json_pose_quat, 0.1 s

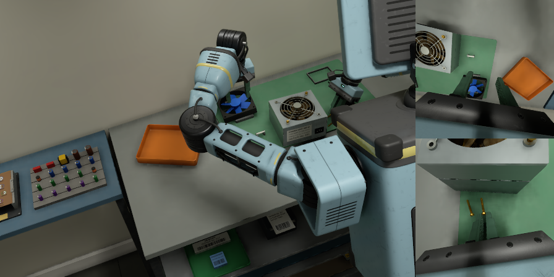R 559 -47 23, -14 48 -87, 96 26 0, 8. L 561 295 221, 0 -1 -100, 3 100 -1, 52. Base. Camera -572 575 1235, 69 -10 -71, -26 -96 -13
{"right": {"position": [0.559, -0.047, 0.023], "rotation": [0.206, -0.587, -0.768, -0.154], "gripper": 0.008}, "left": {"position": [0.561, 0.295, 0.221], "rotation": [0.002, 0.015, 1.000, -0.003], "gripper": 0.052}, "base": [0.000, 0.000, 0.000]}

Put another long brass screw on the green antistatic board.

{"right": {"position": [0.559, -0.048, 0.023], "rotation": [0.205, -0.586, -0.768, -0.154], "gripper": 0.006}}
